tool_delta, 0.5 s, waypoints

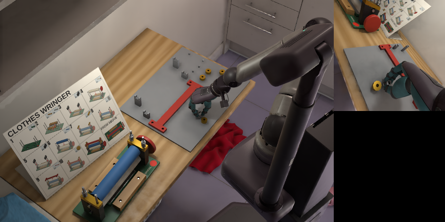R 135 1503 1195, 0 100 0, -99 0 10, 7, tips 15 36 124, 24 57 126, 6 58 126, -10 40 61, -21 39 55. Base. Camera 1534, 0 78 63, 100 0 0

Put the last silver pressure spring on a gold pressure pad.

R513504468500500499493t502519493i498489496m500490496r500501496l500501497 B500500500
